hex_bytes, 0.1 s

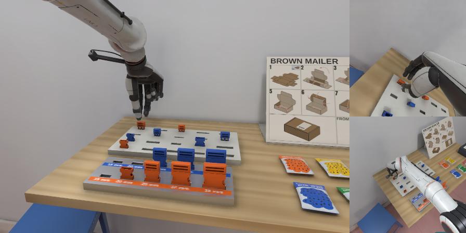R -121 237 818, 1 100 2, 18 -2 98, 23, tips 21 45 177, 34 88 178, 9 89 178, -14 57 94, -30 55 85. Base. Camera 318, 0 30 96, 100 1 0

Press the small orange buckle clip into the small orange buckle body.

7FA803818800800800D62800800800800800800800800800800800800800800800800800800
